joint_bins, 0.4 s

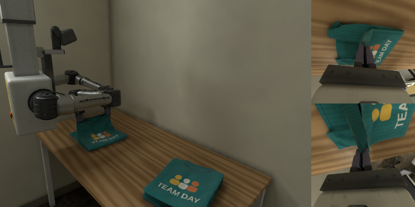R joints 86 -8 -98 109 86 -92 111, 286 129 145, 2 -14 -99, 11 -98 14, 4. L joints 91 41 -103 107 90 -70 -108, 504 153 142, 2 -15 -99, 11 -98 15, 4. Torso joints 273. Base. Camera -117 -1259 690, 58 76 -29, 80 -60 3

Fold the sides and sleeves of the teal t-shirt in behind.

138 157 144 160 140 123 129 11 139 103 138 118 140 111 142 11 128 128 128 128
